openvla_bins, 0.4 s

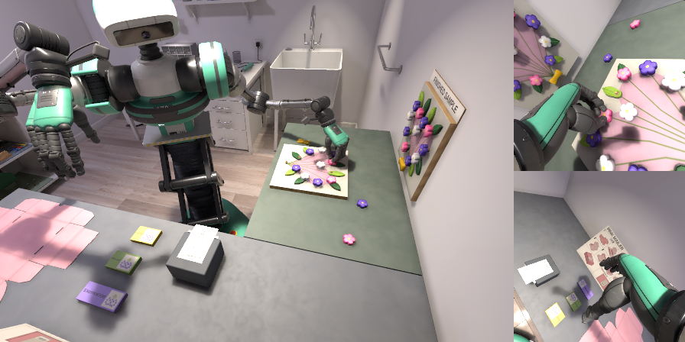R -363 -38 507, 7 76 65, 19 63 -75, 96, tips 15 -12 123, 21 106 124, 4 106 125, -13 107 122, -28 104 102. L 311 -54 975, 6 76 65, -61 -48 63, 6, tips 15 -37 125, 24 -57 125, 7 -57 125, -10 -40 66, -21 -39 60. Base. Camera 667, -7 -76 -65

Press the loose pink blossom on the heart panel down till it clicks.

128 128 128 128 128 128 255 128 128 128 128 128 128 128 128 128 128 128 128 128 128 128 127 118 119 128 128 128 54 129 137 127 128 120 128 127 120 128 128 128 128 128 128 128 128 128 128
